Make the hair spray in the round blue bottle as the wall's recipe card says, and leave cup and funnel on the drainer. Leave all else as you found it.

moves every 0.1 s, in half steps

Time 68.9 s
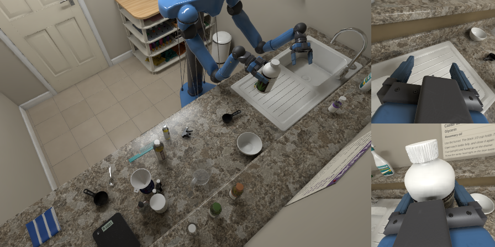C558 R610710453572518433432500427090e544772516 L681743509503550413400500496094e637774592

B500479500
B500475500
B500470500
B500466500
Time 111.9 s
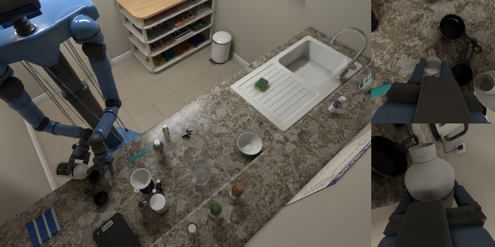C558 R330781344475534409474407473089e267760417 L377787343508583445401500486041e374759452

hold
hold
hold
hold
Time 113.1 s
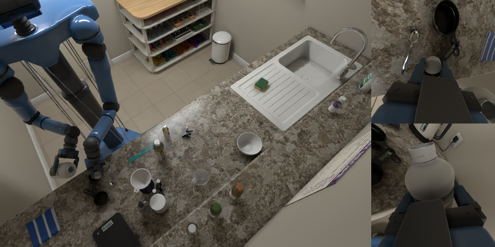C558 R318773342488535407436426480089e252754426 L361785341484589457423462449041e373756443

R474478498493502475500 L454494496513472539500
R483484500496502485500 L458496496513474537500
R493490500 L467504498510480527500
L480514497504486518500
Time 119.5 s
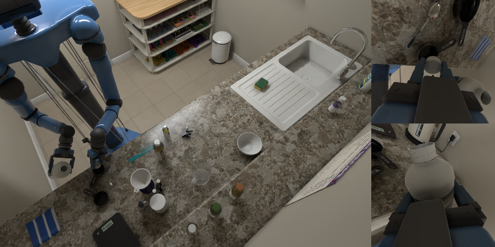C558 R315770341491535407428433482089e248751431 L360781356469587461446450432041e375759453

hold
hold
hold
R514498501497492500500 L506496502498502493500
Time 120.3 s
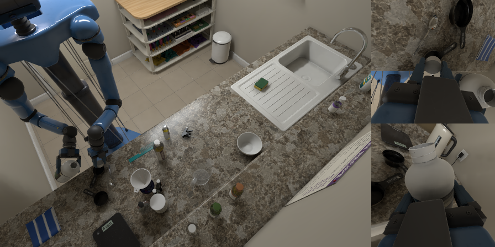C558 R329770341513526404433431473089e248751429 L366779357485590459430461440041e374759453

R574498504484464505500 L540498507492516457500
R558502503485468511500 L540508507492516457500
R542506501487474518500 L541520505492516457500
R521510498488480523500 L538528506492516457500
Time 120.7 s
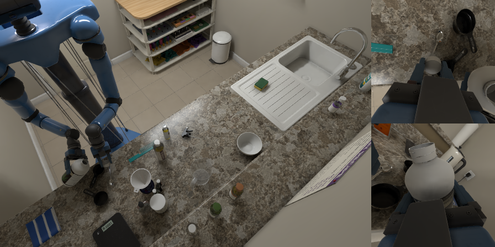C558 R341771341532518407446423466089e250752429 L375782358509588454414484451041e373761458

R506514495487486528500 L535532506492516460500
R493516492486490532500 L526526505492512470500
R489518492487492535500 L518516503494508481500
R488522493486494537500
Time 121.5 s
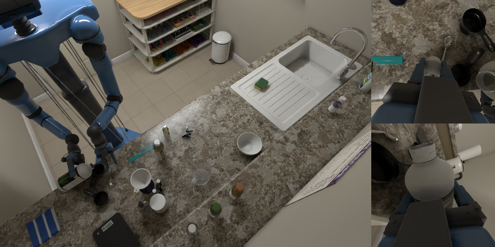C558 R338780338534518408487404477089e252752435 L380787358523583449409500459041e373762465

R500500500498500503500
hold
hold
hold
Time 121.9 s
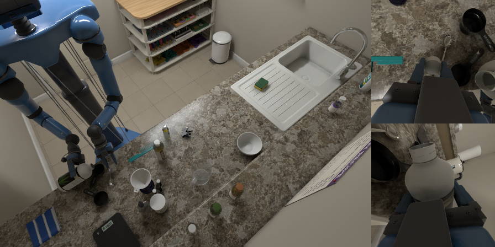C558 R338780338534517408487403477089e253752435 L380787358523583449409500459041e373762465

hold
hold
R500498503
hold
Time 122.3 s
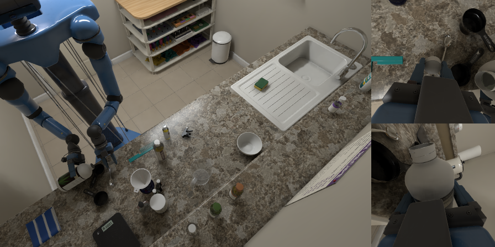C558 R338780338534517408487403477089e252752435 L380787358523583449409500459041e373762465

hold
hold
hold
hold
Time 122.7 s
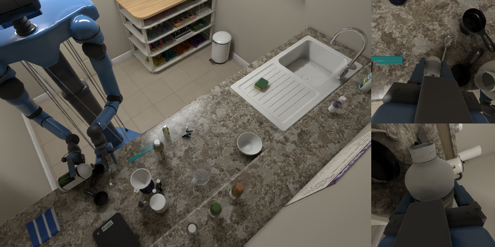C558 R338780338534518408487403477089e252752434 L380787358523583449409500459041e373762465

hold
hold
hold
R498496499495498511500
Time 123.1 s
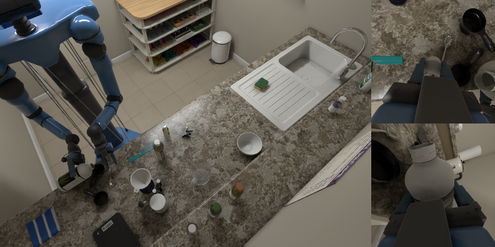C558 R338780338534517408488403477089e252752434 L380787358523583449409500459041e373762465

R498496499491496518500
R500498500493496512500
hold
R500498500499500502500
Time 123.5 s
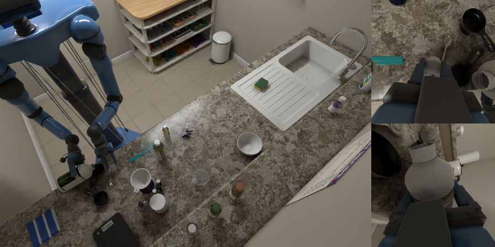C558 R338780338535517408496402481089e253752435 L380787358523583449409500459041e373762465

hold
hold
hold
hold
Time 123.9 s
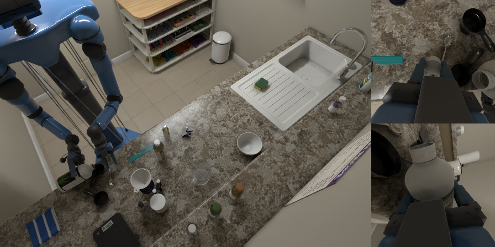C558 R338780338535517408496402481089e253752435 L380787358523583449409500459041e373762465

hold
hold
hold
hold
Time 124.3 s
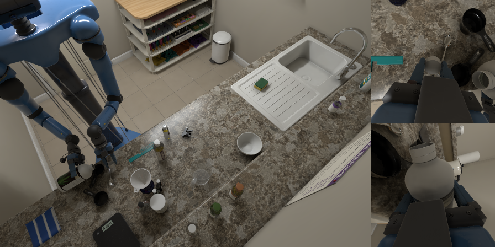C558 R338780338535517408496402481089e253752435 L380787358523583449409500459041e373762465

hold
hold
hold
hold
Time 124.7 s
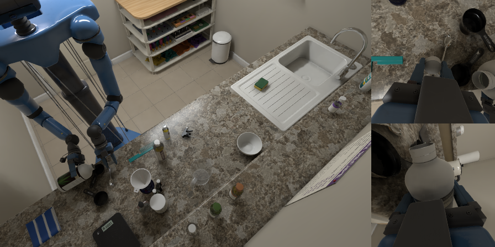C558 R338780338535517408496402481089e253752435 L380787358523583449409500459041e373762465

R499496502499500502500
R499494502499500504500
hold
hold
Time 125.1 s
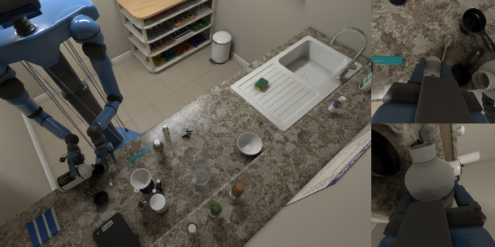C558 R338779338534518408498402480089e253752435 L380787358523583449409500459041e373762465

hold
hold
hold
hold
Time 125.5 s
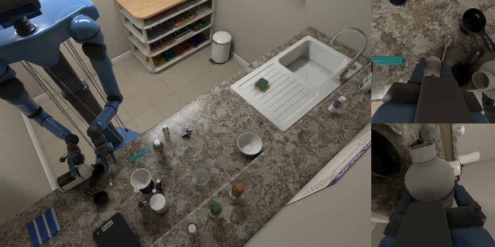C558 R338780338534518408498402480089e253752435 L380787358523583449409500459041e373762465

hold
hold
R500498500
R501498498497500500500
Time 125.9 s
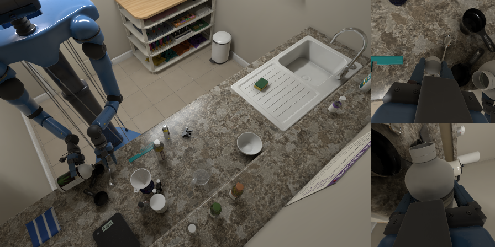C558 R338780338535518408498402481089e253752435 L380787358523583449409500459041e373762465

hold
hold
hold
hold
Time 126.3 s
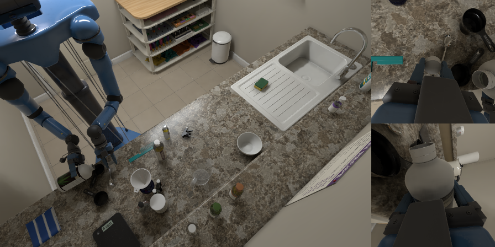C558 R338780338535517408498402481089e253752435 L380787358523583449409500459041e373762465

hold
hold
hold
hold
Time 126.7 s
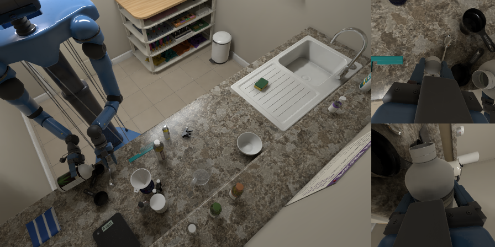C558 R338780338535517408498402481089e253752435 L380787358523583449409500459041e373762465

hold
hold
R500498503499500502500
R500496503499500504500
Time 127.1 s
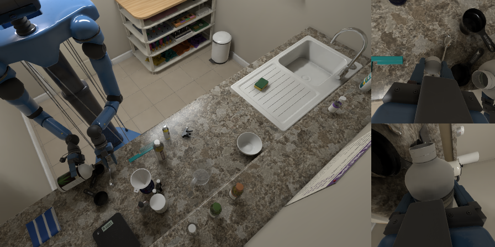C558 R338780338534517408498402481089e253752435 L380787358523583449409500459041e373762465

R499496502
hold
hold
hold
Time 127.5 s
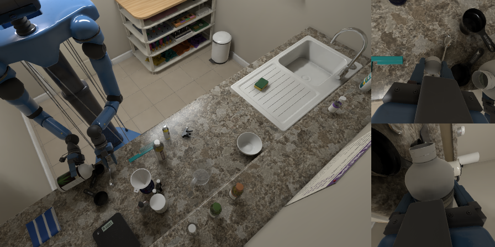C558 R338780338534518408499402481089e253752435 L380787358523583449409500459041e373762465

hold
hold
hold
hold
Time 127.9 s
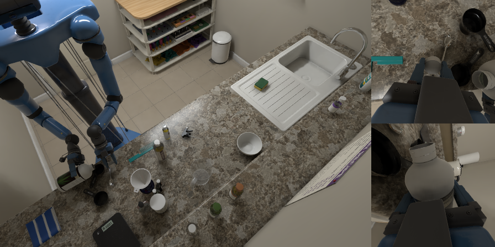C558 R338780338534518408499402481089e253752435 L380787358523583449409500459041e373762465

hold
hold
R500496500498498503500
hold
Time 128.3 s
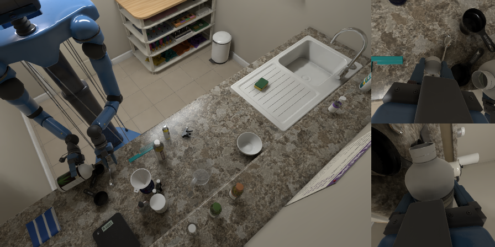C558 R338779338535517408501402482089e253752435 L380787358523583449409500459041e373762465

hold
hold
hold
hold
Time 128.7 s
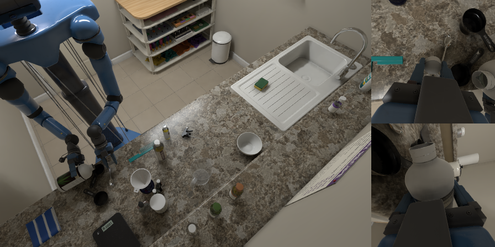C558 R338779338535517408501402482089e253752435 L380787358523583449409500459041e373762465

hold
hold
hold
hold
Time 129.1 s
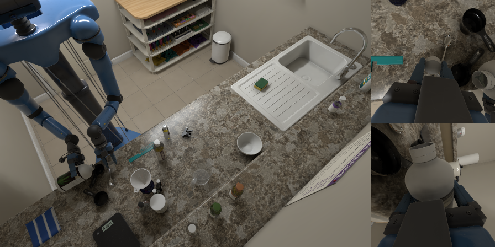C558 R338779338535517408501402482089e253752435 L380787358523583449409500459041e373762465

hold
hold
R500498500499502502500
hold
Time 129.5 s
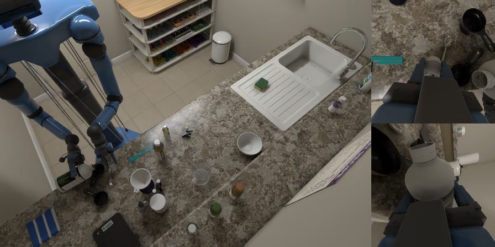C558 R338780337534518408501402482089e253752435 L380787358523583449409500459041e373762465

hold
hold
R500496503
hold
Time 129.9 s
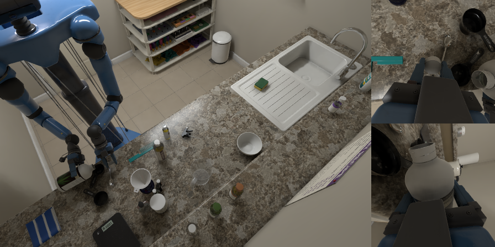C558 R338779338534518408501402482089e253752435 L380787358523583449409500459041e373762465

hold
hold
hold
hold
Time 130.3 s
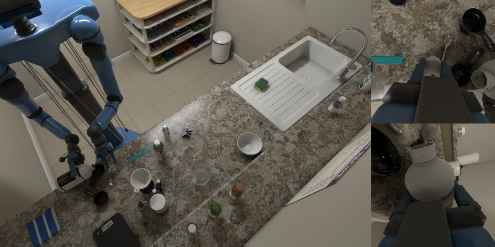C558 R338779338534518408501402482089e253752435 L380787358523583449409500459041e373762465

hold
hold
hold
hold
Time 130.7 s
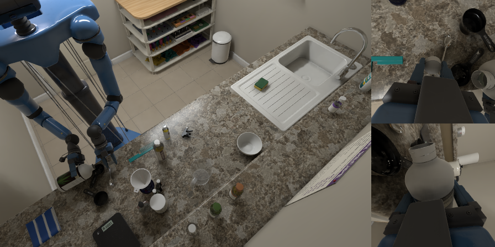C558 R338779338534518408501402482089e253752435 L380787358523583449409500459041e373762465

hold
R500496500497498500500
R500494500496498502500
hold
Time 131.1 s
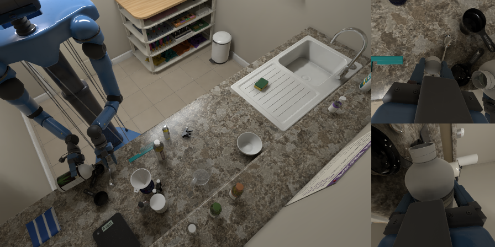C558 R338779338535517408502401483089e253752435 L380787358523583449409500459041e373762465

hold
hold
hold
hold
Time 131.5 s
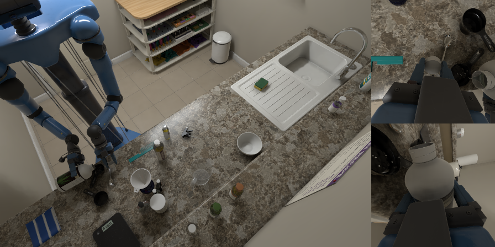C558 R338779338535517408502401483089e253752435 L380787358523583449409500459041e373762465

hold
hold
hold
hold
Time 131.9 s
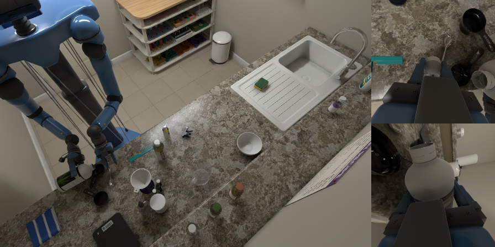C558 R338779338535517408502401483089e253752435 L380787358523583449409500459041e373762465

hold
hold
hold
hold
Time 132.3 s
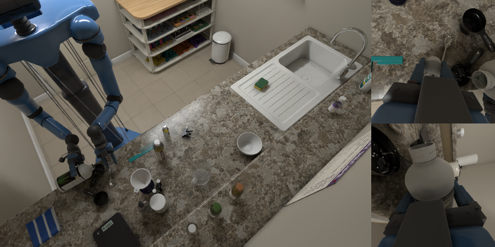C558 R338779338535517408502401483089e253752435 L380787358523583449409500459041e373762465

R499498502500500503500
hold
hold
R500498500499500502500
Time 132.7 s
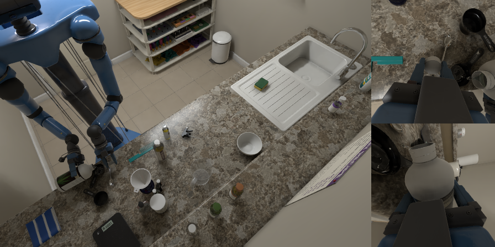C558 R338779338534518408503402482089e253752435 L380787358523583449409500459041e373762465

hold
hold
hold
hold
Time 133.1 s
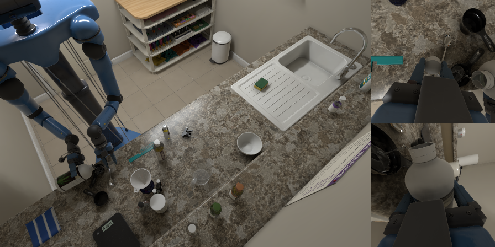C558 R338779337534518408503402482089e253752435 L380787358523583449409500459041e373762465

hold
hold
hold
hold
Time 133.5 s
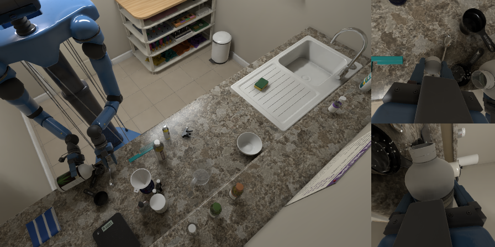C558 R338779337534518408503402482089e253752435 L380787358523583449409500459041e373762465

hold
hold
hold
hold
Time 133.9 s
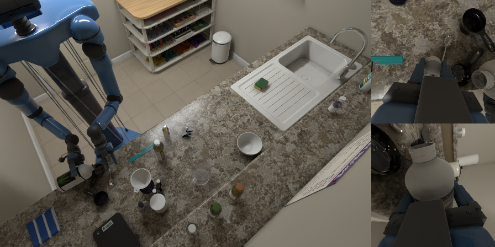C558 R338779337534518408503402482089e253752435 L380787358523583449409500459041e373762465

hold
hold
hold
hold
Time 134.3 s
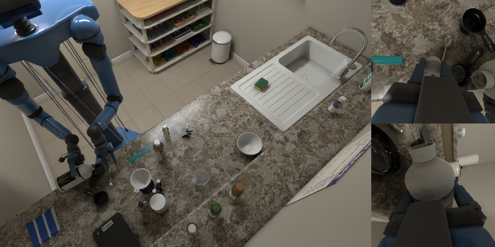C558 R338779337534518408503402482089e253752435 L380787358523583449409500459041e373762465

hold
hold
hold
hold
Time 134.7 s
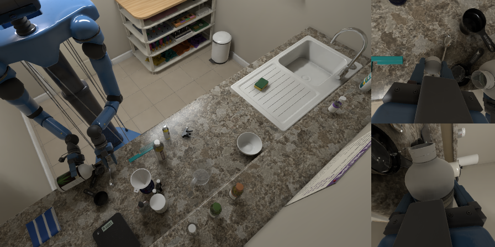C558 R338779337534518408503402482089e253752435 L380787358523583449409500459041e373762465

hold
hold
R500496500499500502500
R500496500498500503500
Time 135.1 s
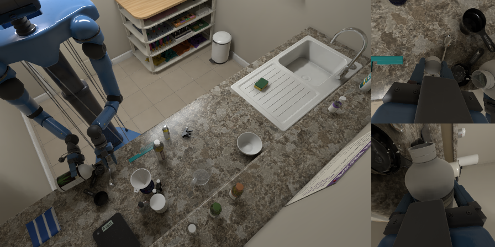C558 R338779337534518408504402483089e253752435 L380787358523583449409500459041e373762465

hold
hold
hold
hold
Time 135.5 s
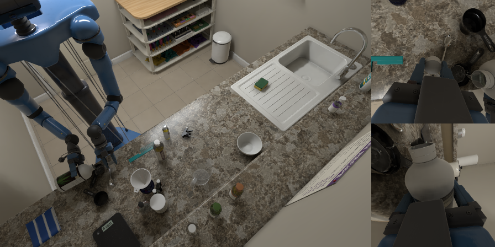C558 R338779337534517408504402483089e253752435 L380787358523583449409500459041e373762465

hold
hold
hold
hold
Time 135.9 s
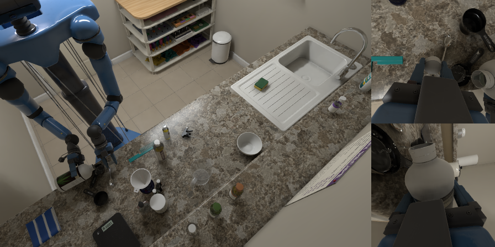C558 R338779337534517408504402483089e253752435 L380787358523583449409500459041e373762465

hold
hold
hold
hold
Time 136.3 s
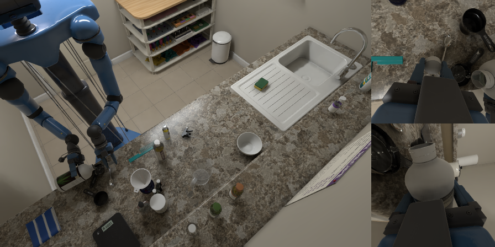C558 R338779337534517408504402483089e253752435 L380787358523583449409500459041e373762465

hold
hold
hold
hold
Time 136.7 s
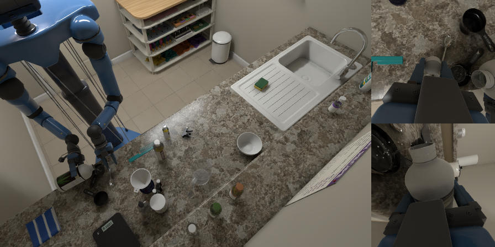C558 R338779337534517408504402483089e253752435 L380787358523583449409500459041e373762465

hold
hold
hold
hold
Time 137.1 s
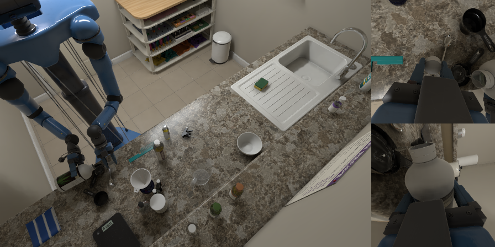C558 R338779337534517408504402483089e253752435 L380787358523583449409500459041e373762465

hold
hold
hold
hold
